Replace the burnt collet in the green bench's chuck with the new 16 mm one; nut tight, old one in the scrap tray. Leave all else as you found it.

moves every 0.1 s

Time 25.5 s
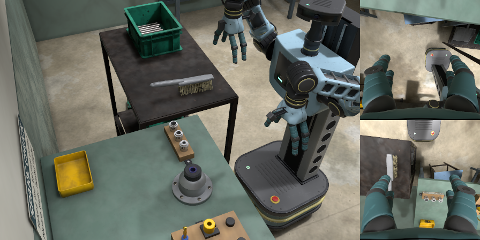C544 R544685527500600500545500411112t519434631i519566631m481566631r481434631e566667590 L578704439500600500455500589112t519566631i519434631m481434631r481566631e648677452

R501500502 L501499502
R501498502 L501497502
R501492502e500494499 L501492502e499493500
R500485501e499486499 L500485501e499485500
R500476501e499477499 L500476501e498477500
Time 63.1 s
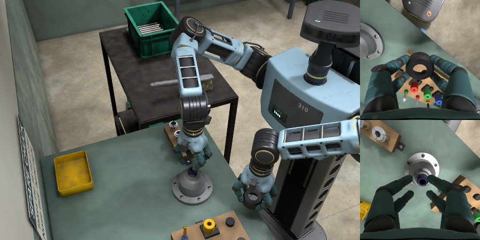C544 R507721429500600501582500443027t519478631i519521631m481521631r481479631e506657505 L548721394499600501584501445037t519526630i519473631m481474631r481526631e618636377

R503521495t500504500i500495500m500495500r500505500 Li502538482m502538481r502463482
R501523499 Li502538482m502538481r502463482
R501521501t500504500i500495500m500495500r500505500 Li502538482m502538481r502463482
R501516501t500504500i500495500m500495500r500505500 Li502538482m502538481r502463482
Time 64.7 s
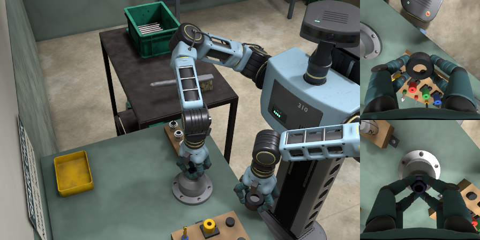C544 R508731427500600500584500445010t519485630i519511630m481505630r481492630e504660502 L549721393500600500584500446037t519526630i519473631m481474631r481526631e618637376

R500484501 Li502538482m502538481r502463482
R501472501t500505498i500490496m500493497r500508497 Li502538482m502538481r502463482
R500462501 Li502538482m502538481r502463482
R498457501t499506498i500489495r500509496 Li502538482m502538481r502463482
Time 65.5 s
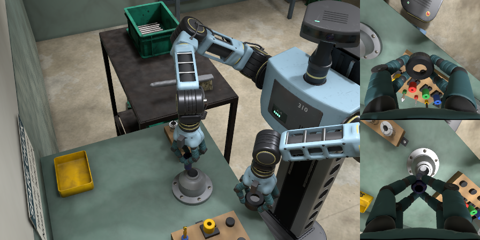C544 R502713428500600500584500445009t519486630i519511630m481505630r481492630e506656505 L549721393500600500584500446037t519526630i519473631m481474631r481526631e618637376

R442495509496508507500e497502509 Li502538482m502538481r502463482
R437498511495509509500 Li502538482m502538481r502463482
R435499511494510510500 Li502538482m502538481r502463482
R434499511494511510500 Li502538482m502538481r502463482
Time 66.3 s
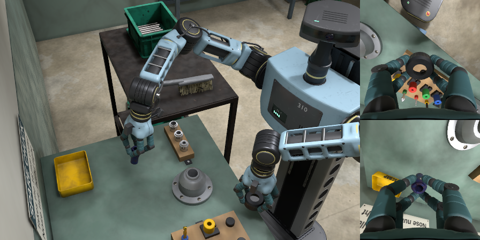C544 R461713434481598490569506428009t519486630i519511630m481505630r481492630e503660510 L549721393500600500584500446037t519526630i519473631m481474631r481526631e618637376

R434508510492511510500 Li503538482m502538481r503463482
R434513510492511510500 Li503538482m503538481r503463482
R434518510492511510500 Li503538482m503538481r503463482
R434521510491510510500 Li503538482m503538481r503463482
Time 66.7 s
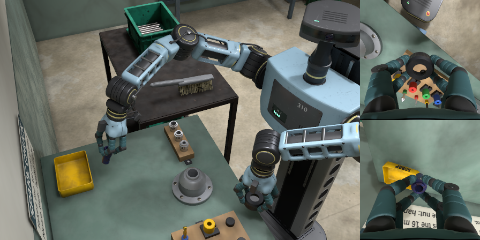C544 R439716437471594485560506420009t519486630i519511630m481505630r481492630e501665508 L549721393500600500584500446037t519526630i519473631m481474631r481526631e618637376

R437522510491510510500m501489495r501512495 Li503538482m503538481r503463482
R441522510491510510500 Li503538482m503538481r503463482
R449522509491510510500 Li503538482m503538481r503463482
R458521507491510509500 Li503538482m503538481r503463482
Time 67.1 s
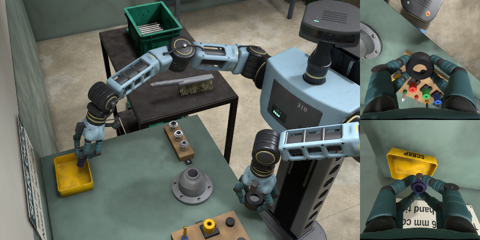C544 R419723440460590480550504414009t519486630i519511630m481505630r481492631e499674503 L549721393500600500584500446037t519526630i519473631m481474631r481526631e618637376

R468518505492508508500 Li503538482m503538481r503463482
R479513503493506506500 Li503538482m503538481r503463482
R488508502495504505500 Li503538482m503538481r503463482
Li503538482m503538481r503463482
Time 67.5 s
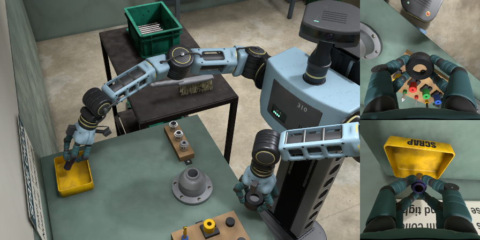C544 R410729442452585477543500410009t519486630i519511630m481505630r481492631e498679501 L549721393500600500584500446037t519526630i519473631m481474631r481526631e618637376

Rt499509496i501484492r501512494 Li503538482m503538481r503463482
Li503538482m503538481r503463482
Li503538482m503538481r503463482
Li503538482m503538481r503463482
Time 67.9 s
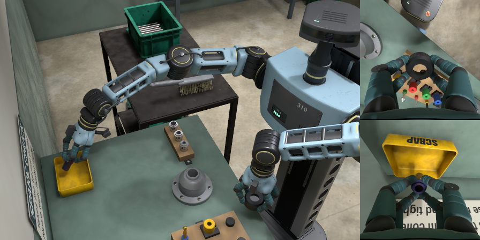C544 R409729442451584477542500409009t519486630i519511630m481505630r481492631e498680501 L549721393500600500584500446037t519526630i519473631m481474631r481526631e618637376

R502499501 Li503538482m503538481r503463482
R502503501 Li503538482m503538481r503463482
R502508501 Li503538482m503538481r503463482
R503517502 Li503538482m503538481r503463482
R503523502 Li503538482m503538481r503463482
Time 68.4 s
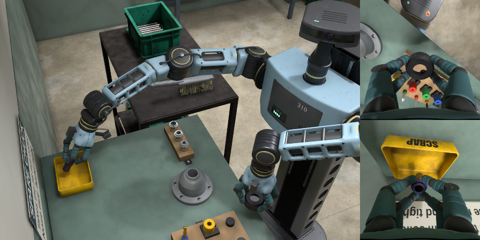C544 R409731442451584477542500409009t519486630i519511630m481505630r481492631e498680501 L549721393500600500584500446037t519526630i519473631m481474631r481526631e618637376

R503525503 Li503538482m503538481r503463482
R503523502i501484493m501490495r501511495 Li503538482m503538481r503463482
R503518502 Li503538482m503538481r503463482
R503512501501500500500t499507497i501488494m501492496r501509496 Li503538482m503538481r503463482
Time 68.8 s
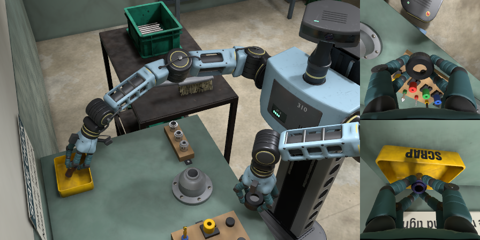C544 R410740442451584477542500409009t519486630i519511630m481505630r481492631e497684502 L549721393500600500584500446037t519526630i519473631m481474631r481526631e618637376

R503506501t500502499i500496498m500497499r500503499 Lt498476491i503538482m503538481r503463482
Rt500499500i500501500m500501500r500499500 Li503538482m503538481r503463482
R502501501500500500500t500497500i500503500m500503500r500497500 Li503538482m503538481r503463482
Rt500495500i500505500m500505500r500495500 Li503538481m503538480r503463482
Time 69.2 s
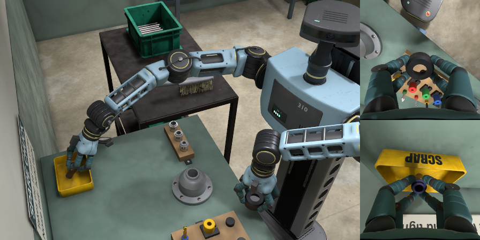C544 R410741442451584477542500409013t519484630i519513630m481506630r481491631e497684502 L549721393500600500584500446037t519526630i519473631m481474631r481526631e618637376

Rt500490500i500510500m500519500r500484500 Li503538481m503538480r503463482
Rt499489501i500511500m500521500r500483500 Li503538482m503538481r503463482
Ri500508500m500514500r500489500 Li503538482m503538481r503463482
Rt500498501i500503500m500505500r500497500 Li503538482m503538481r503463482
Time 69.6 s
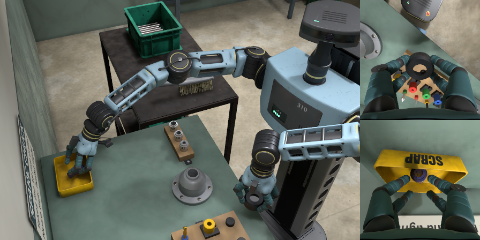C544 R410741442451584477543500409035t518473631i519523631m481524631r481476631e497684502 L549721393500600500584500446037t519526630i519473631m481474631r481526631e618637376

Rt500501500i500498500m500498500r500503500 Li503538482m503538481r503463482
Rt500506499i500491498m500490498r500510498 Li503538482m503538481r503463482
Rt500506499i500490498m500490498r500510498 Li503538482m503538481r503463482
Rt500507498i500490497m500489497r500510497 Li503538482m503538481r503463482
